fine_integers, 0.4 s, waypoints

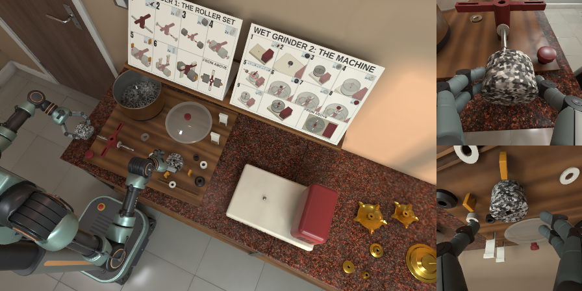R 454 -326 109, 49 -10 -86, 21 98 0, 89, tips 0 -54 145, 12 53 146, -12 53 146. L 432 149 67, -4 -81 -59, -100 7 -3, 68, tips 0 44 145, 12 -40 142, -12 -42 143. Base. Camera 165 -695 1300, 35 16 -92, 41 -91 0
45414,-32601,10917,2799,26026,-723,8944,0,-5369,14541,1151,5265,14644,-1152,5305,14620,43189,14903,6704,15816,-17245,8369,6767,0,4370,14460,1151,-4049,14234,-1152,-4166,14277,0,0,0

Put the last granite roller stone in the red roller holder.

45392,-32618,10903,2818,26036,-714,8975,0,-5391,14538,1152,5283,14637,-1152,5341,14617,43393,13413,6565,16178,-15638,9374,5312,0,1006,13659,1151,-1659,13763,-1151,-1676,13806,-3,12,5
